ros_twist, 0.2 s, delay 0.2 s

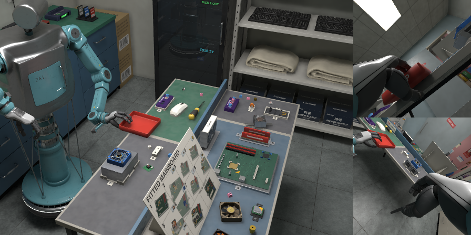R 407 -309 1012, 0 1 -100, 90 43 0, 42, tips 15 18 124, 21 75 125, 4 75 125. L 535 152 845, 92 17 -34, -34 -6 -94, 53, tips 15 -13 124, 21 -81 125, 4 -81 126. Base. Camera 1641 -942 1987, -48 66 -58, 81 59 1

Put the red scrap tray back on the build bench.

right_twist: {linear: {x: 0.000, y: 0.000, z: 0.000}, angular: {x: 0.00, y: 0.00, z: 0.00}}
right_gripper: {position: 0.042}
right_thumb: {thumb_x: 0.000, thumb_y: 0.000, thumb_z: 0.000}
right_index: {index_x: 0.000, index_y: 0.000, index_z: 0.000}
right_middle: {middle_x: 0.000, middle_y: 0.000, middle_z: 0.000}
left_twist: {linear: {x: -0.042, y: -0.008, z: 0.015}, angular: {x: 0.00, y: 0.00, z: 0.00}}
left_gripper: {position: 0.053}
left_thumb: {thumb_x: 0.000, thumb_y: 0.000, thumb_z: 0.000}
left_index: {index_x: 0.000, index_y: 0.000, index_z: 0.000}
left_middle: {middle_x: 0.000, middle_y: 0.000, middle_z: 0.000}
cmd_vel: {linear: {x: 0.000, y: 0.000}, angular: {z: 0.00}}
